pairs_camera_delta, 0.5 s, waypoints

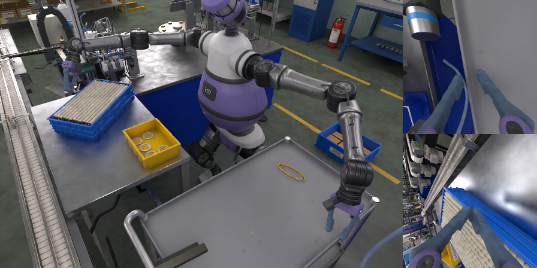R -620 -211 1266, -11 99 -10, 19 12 98, 0. L 438 313 875, -11 93 34, -63 -33 70, 28. Camera 1699, 0 -77 -64

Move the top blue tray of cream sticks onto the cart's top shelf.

R: position x=+1 y=+0 z=+0 rotation rx=-0.1 ry=-0.2 rz=+0.2 | L: position x=-82 y=-70 z=+14 rotation rx=+1.4 ry=+4.0 rz=+4.5 grip=+11
